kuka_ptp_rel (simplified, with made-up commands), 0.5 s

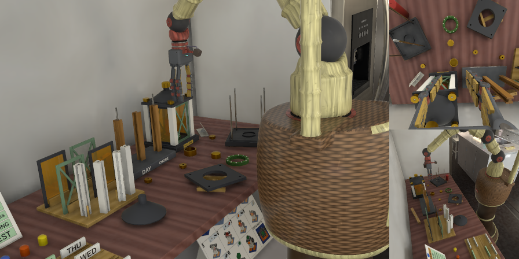R joints 18 38 19 74 0 49 -22, 689 -217 249, 0 0 -100, -6 100 0, 66. Torso joints 425. Base. Camera -476 1175 697, 60 -74 -31, -79 -61 -7

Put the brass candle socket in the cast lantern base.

PTP_REL {A1 0.03, A2 8.59, A3 3.05, A4 -3.70, A5 0.06, A6 -7.97, A7 -0.10}
